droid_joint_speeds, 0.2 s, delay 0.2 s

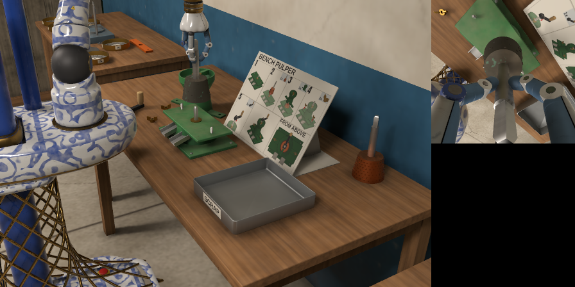R joints -70 28 -76 108 30 67 48, 454 73 1076, 0 0 -100, 43 -90 0, 15, tips 0 -15 146, 14 8 146, -13 8 146. Torso joints 571. Base. Camera -77 -1374 1564, 34 82 -46, 92 -39 -1

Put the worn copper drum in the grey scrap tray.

[0.77, 0.02, 0.23, 0.10, 0.03, -0.19, -0.62, 0.87, 0.000, 0.000, 0.000, 0.000, 0.000, 0.000, 0.000, 0.000, 0.000, 0.000, 0.000, 0.000, 0.00]
